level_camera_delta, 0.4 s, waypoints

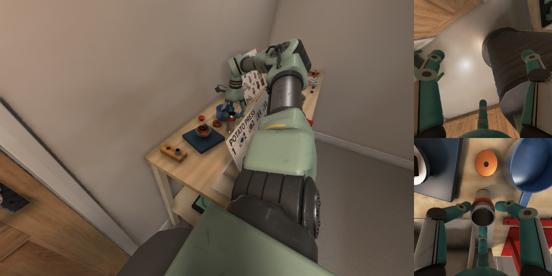R 130 447 699, 0 100 0, 87 0 49, 51, tips 0 -33 146, 29 17 146, -29 17 146. L -293 330 -68, 0 100 0, 52 0 85, 142, tips 0 82 147, 71 -41 147, -71 -41 147. Base. Head -59 41. Camera 552, 0 66 75, 100 0 0

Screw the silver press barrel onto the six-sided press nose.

R500500500500500500490t500502500i493497500m502499500 L500500500500500500500 B500500500
